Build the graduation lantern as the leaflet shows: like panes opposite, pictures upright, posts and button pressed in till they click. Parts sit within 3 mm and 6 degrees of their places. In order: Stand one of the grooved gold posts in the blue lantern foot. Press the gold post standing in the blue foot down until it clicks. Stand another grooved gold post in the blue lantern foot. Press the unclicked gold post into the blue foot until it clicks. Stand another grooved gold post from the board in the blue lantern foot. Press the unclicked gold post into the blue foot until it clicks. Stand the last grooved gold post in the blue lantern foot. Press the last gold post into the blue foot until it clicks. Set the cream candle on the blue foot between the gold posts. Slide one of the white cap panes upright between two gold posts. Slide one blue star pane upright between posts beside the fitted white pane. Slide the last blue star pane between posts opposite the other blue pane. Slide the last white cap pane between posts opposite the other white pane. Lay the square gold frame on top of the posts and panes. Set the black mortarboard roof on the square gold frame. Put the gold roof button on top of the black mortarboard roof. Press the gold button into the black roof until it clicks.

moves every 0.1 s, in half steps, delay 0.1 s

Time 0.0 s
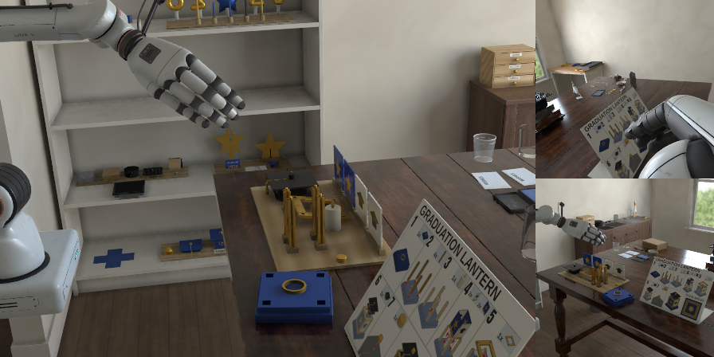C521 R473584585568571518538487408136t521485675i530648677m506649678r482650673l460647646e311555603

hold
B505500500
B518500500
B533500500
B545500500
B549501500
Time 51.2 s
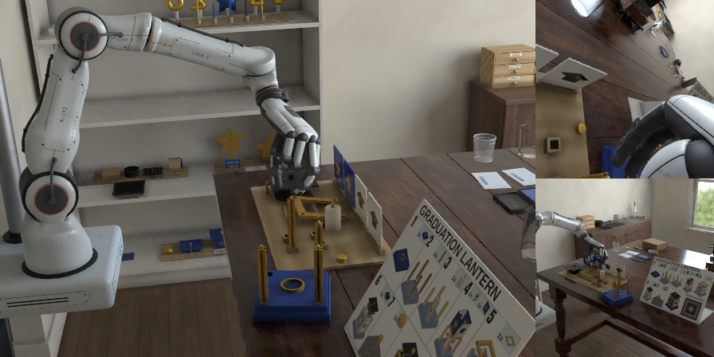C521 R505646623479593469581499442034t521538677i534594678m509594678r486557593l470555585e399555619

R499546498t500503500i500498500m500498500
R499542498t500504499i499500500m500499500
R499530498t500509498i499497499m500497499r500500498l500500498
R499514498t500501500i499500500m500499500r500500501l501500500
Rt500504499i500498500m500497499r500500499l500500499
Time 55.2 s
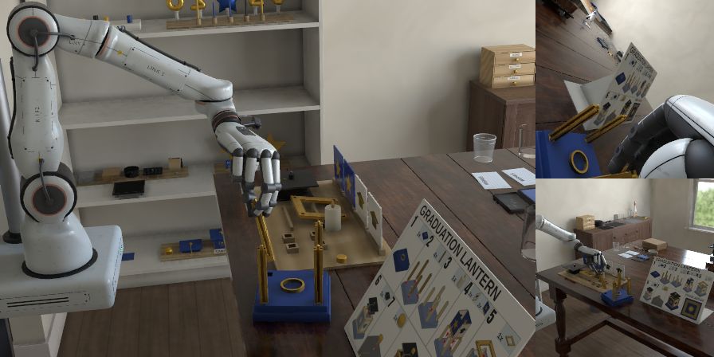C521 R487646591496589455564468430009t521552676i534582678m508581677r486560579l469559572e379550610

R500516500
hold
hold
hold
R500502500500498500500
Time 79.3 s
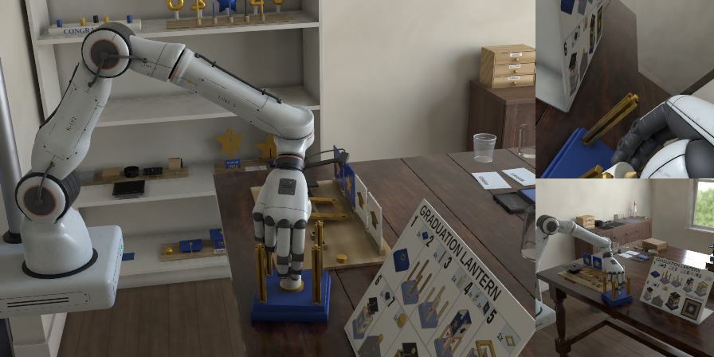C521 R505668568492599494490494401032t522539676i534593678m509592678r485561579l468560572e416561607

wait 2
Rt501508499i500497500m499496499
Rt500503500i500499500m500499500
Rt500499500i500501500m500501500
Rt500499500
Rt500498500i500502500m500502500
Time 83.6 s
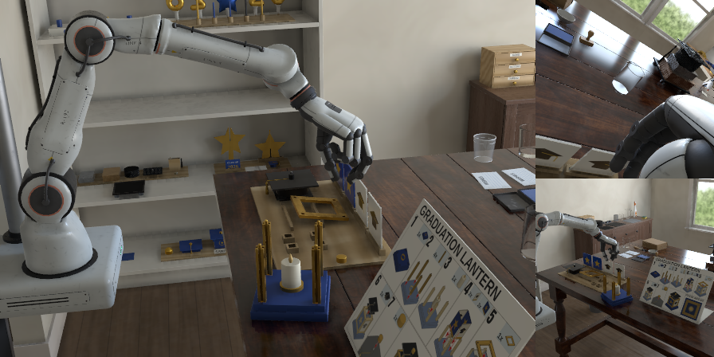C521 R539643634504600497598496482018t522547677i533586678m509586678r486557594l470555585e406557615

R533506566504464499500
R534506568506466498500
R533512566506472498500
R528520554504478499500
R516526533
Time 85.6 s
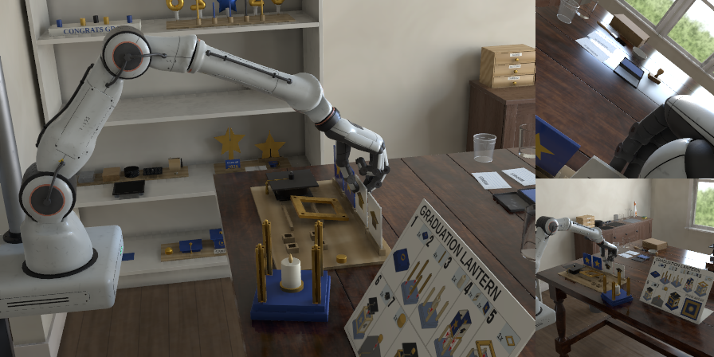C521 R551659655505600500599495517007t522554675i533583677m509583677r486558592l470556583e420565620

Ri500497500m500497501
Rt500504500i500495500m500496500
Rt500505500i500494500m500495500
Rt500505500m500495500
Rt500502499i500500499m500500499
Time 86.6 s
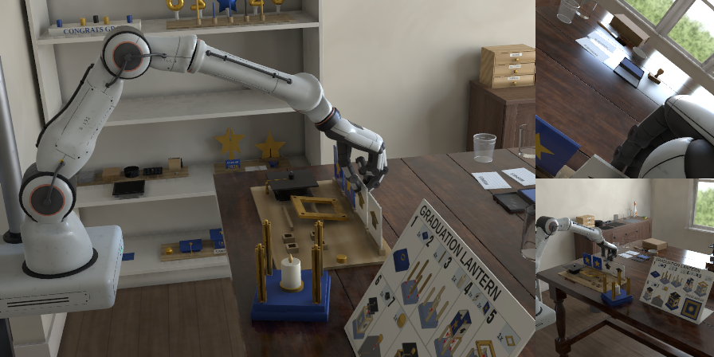C521 R551660655505600500599495517000t522557676i534578678m509578678r486557590l470556581e420565620

R499474498r500501496
R499470498r500501496l500501497
R499472498i499495499r500501496l500501497
R499482498
Rr500501496l500501497
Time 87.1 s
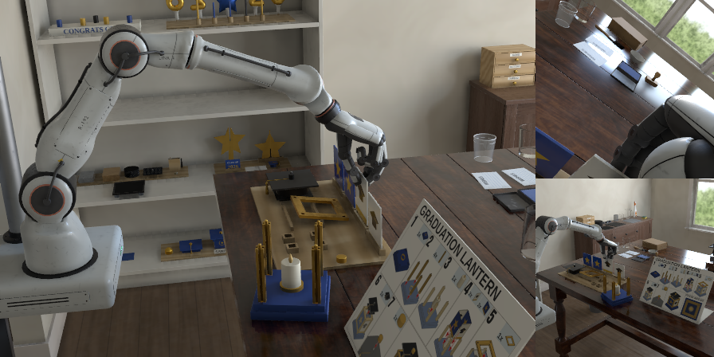C521 R551654655505600500599495516000t522557677i534578678m509578678r486558584l470558576e419564620

hold
hold
R491492489500504500500r499502498l500501499
R485488481500508497500
R479482474501514494500
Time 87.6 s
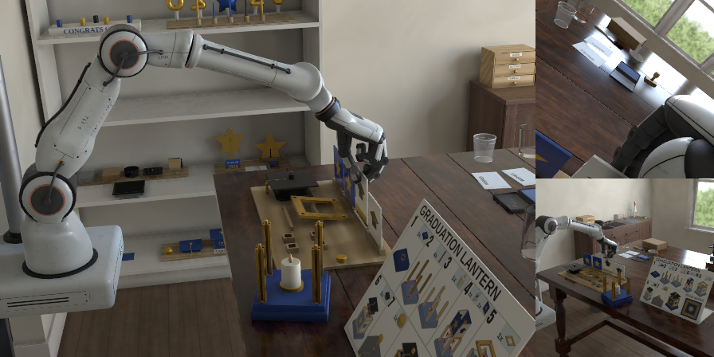C521 R550653654505600500599495514000t522557677i534578678m509578678r486559580l469559573e417563619

R474478467502518493500
R474476464502520493500
R475478466501520492500
R478482469501520492500
R477482472499522493500
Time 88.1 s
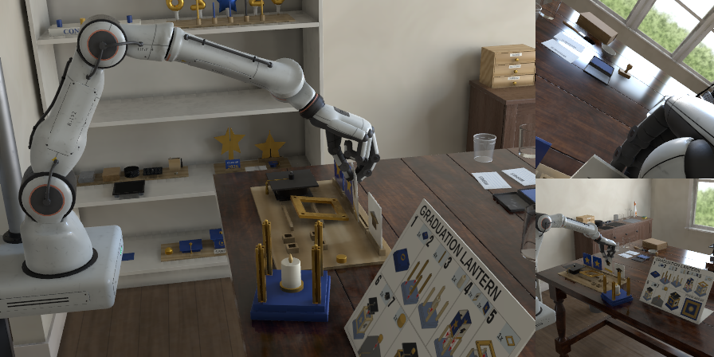C521 R544648646513599501599487497000t522557677i534578678m509578678r485560580l469560573e406557616

R477482472499524493500
R477482472499524493500
R475482469501526494500
R474480467501530494500
R474478464499534493500
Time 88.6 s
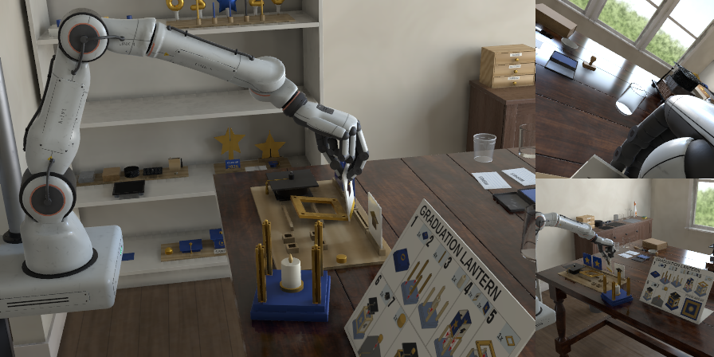C521 R538643638520598499594481474000t522557677i534578678m509578678r485560580l469560573e398554615

R474476464499536493500
R472478466498538494500
R474478467496538495500
R474480467497536497500
R475480466497536497500
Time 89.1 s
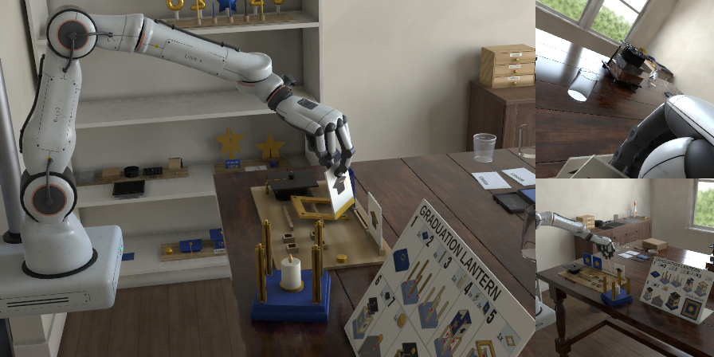C521 R531637628525596491578474444000t522557677i534578678m509578678r485560580l469560573e394553615

R475478466496538498500
R474478467496538498500
R474480467496538498500
R476480468494538499500
R476480468494538499500
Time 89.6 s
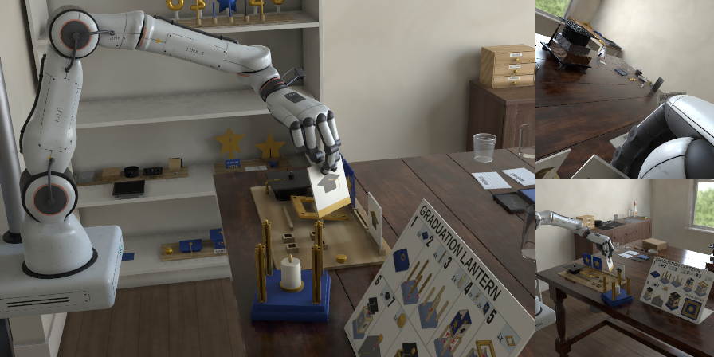C521 R525631619524595481553470421000t522557677i534578678m509578678r485560580l469560573e396553617

R475478466494538499500
R475478466491538502500
R474478464490538503500
R475480466488536504500
R476478463488536504500
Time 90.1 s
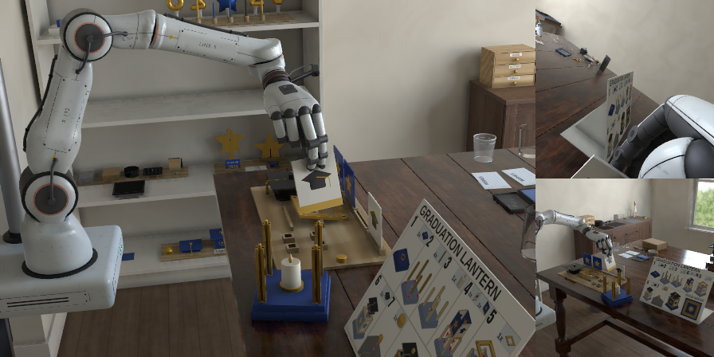C521 R518625609516593467523465409000t522557677i534578678m509578678r485560580l469560573e403556620

R474478462487536506500
R472480459485536507500
R471484457488532507500
R469492455489526506500
R479508471494516505500
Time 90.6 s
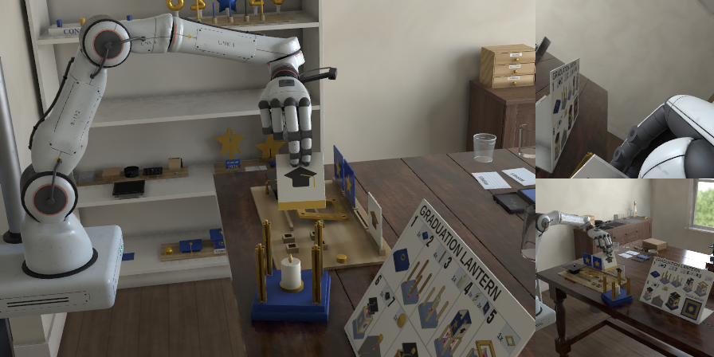C521 R510620597500589455496455411000t522557677i534578678m509578678r485560580l469560573e411560621

R490520488497508503500
R497518497
hold
hold
hold
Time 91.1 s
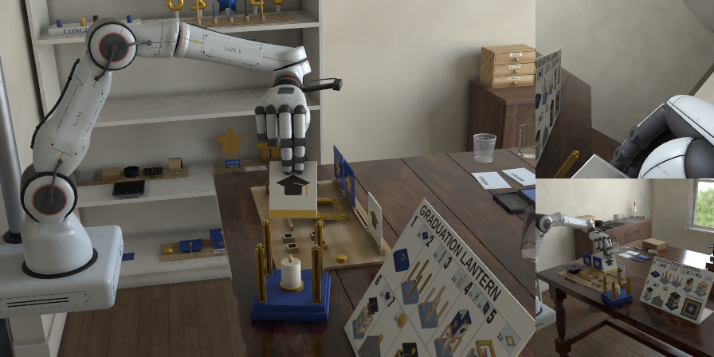C521 R508623595497588453492453412000t522557677i534578678m509578678r485560580l469560573e412561622

R497498493
R497502490
R497506493
R497510497
R496510498
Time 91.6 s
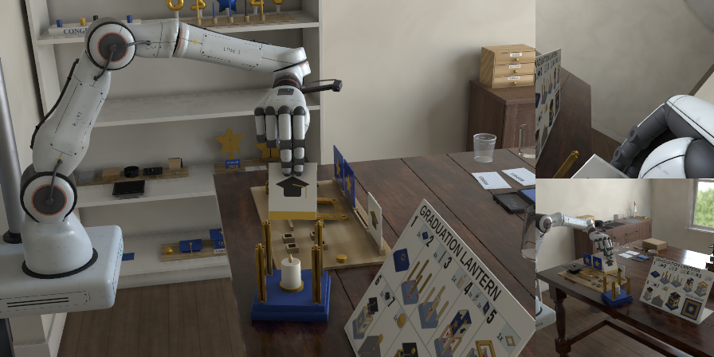C521 R508624594497588453492453412000t522557677i534578678m509578678r485560580l469560573e412561621

R496508495503500500500
R496500483513500500500
R496490470524502498500t502509497m499495497r500501499
R495486465532500498500
R495488465533500496500
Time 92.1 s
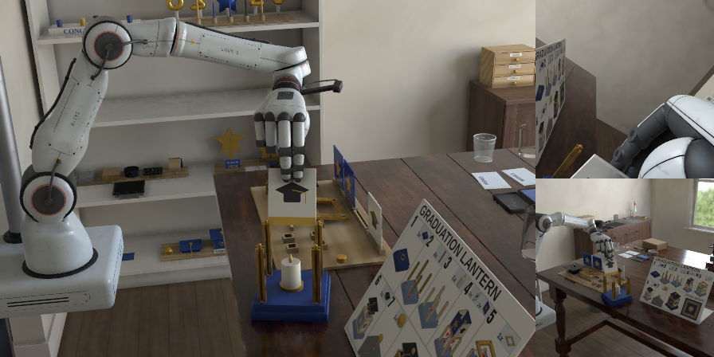C521 R507625590496593464491464407000t522557677i534578678m509578678r486560579l469560573e409558617

R494492464532500495500
R494494467530500496500
R494496474523500497500
R496500483513500497500
R498502491506500498500
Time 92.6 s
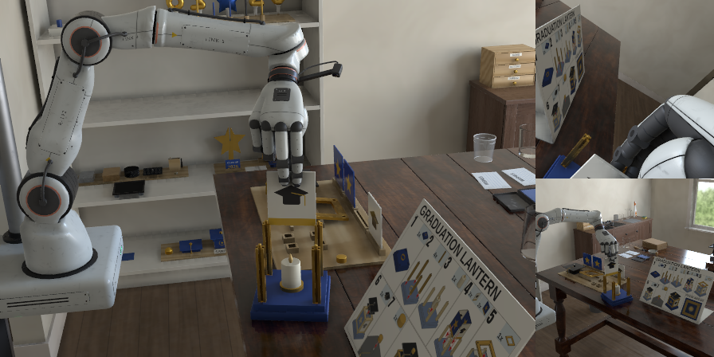C521 R507624583499599490490490401000t522557676i534578678m509578677r486561579l469560573e403555611

hold
hold
R497496500
R497500500
R496510498
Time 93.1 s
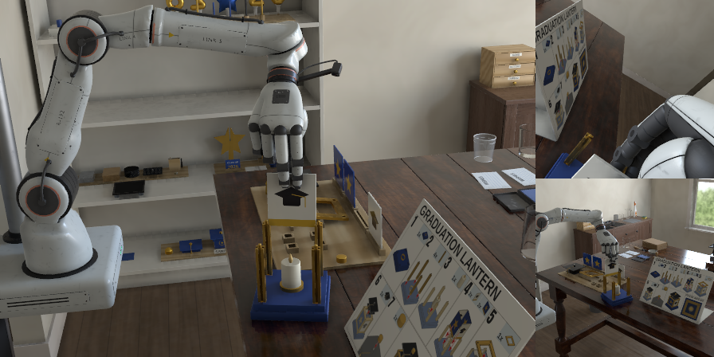C521 R507625582500600491490491401000t522557676i534578678m509578677r486561579l469560573e403555611

R496526498
R496546498
R496566498500498500500
R496576498
R496576498500500497500
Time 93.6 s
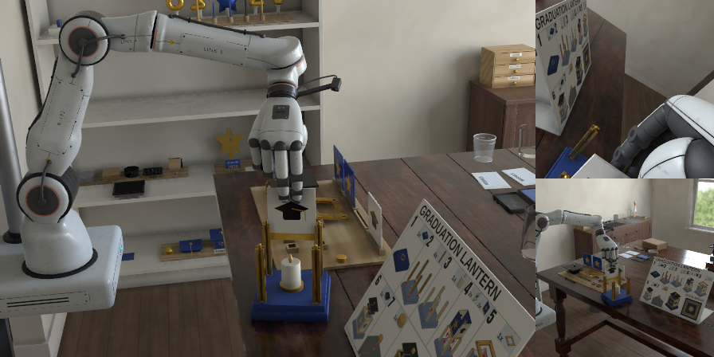C521 R506637582500600491491492401000t522557676i534578678m509578677r486561579l469560572e404556611

R497564500500500497500
R497548500
R496536498
R496524498t501507498i499497499m500497499
R497510500t500502500i500499500m500499500
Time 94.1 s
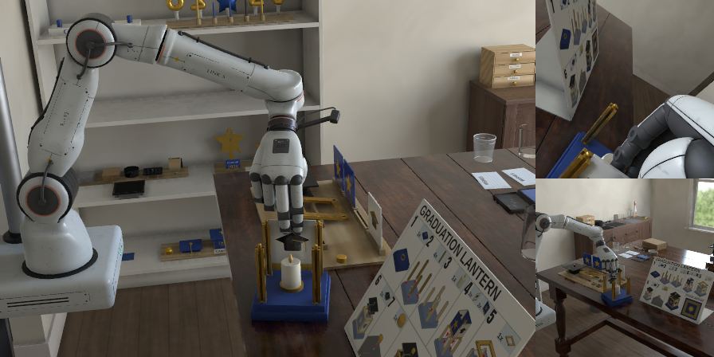C521 R506652582501600492491492401000t522557676i534578678m509578677r486561579l469560573e407557611

Rt500499500i500501500m500501500
Rt500499500i500501500m500501500
Rt500498500i500502500m500502500
Rt500498500i500503500m500503500
Rt500494500i500505500m500505500r500499502l500499502
Rm500503500r500496504l500500504
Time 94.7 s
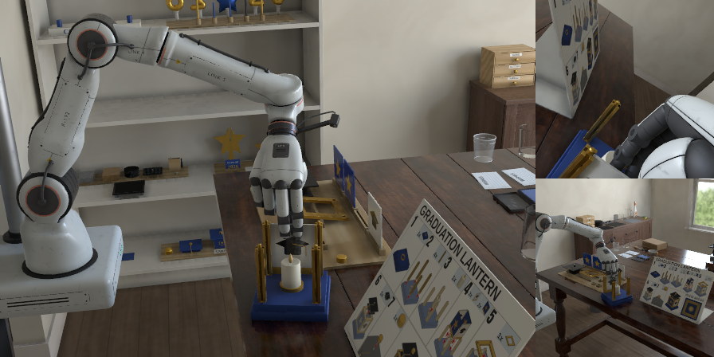C521 R506653582501600492491492401006t522554677i534581678m509581678r486561579l469560573e407557611

Rm500502500r500498509l500498505
Rr500499506l501497508
Rr500500504
Rr500500503l501499503
Rr500500503l501500502
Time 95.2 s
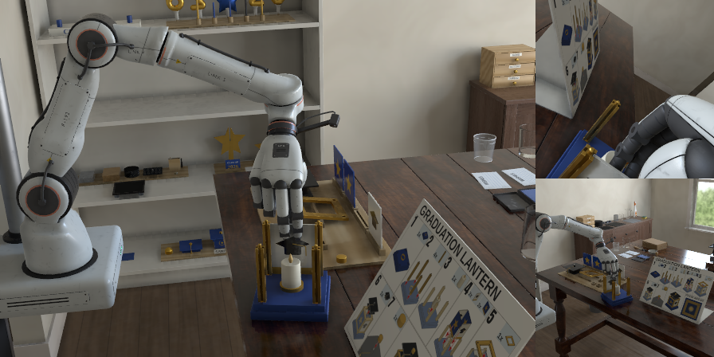C521 R506653582501600492491492401014t522549677i534584678m509584678r486558588l469556582e407557611

Rr500500503l501500502
Rr500500503
Rr500500503l501499502
R499486498
R497470500500498500500t499498500i500502500m500502500
